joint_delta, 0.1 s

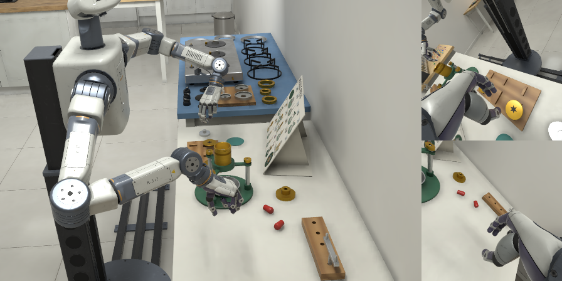R joints -14 65 2 126 50 -59 20, 436 -344 174, 0 0 -100, 97 24 0, 38, tips 15 20 124, 23 73 126, 6 73 125, -10 40 66, -22 40 59. L joints 60 71 -80 91 118 -81 -109, 409 370 143, 0 -2 -100, 50 87 -1, 32, tips 15 -23 124, 24 -70 126, 6 -70 125, -10 -40 66, -21 -39 60. Torso joints 739. Base. Camera 390 -1558 1047, 1 89 -47, 100 -4 -4

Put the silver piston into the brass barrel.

R501501499500501499500501t500500500i500500500m500500500r500500500l500500499 L488513478413505482399501t500500500i500500500m500500500r499500500l500499499 B500500500
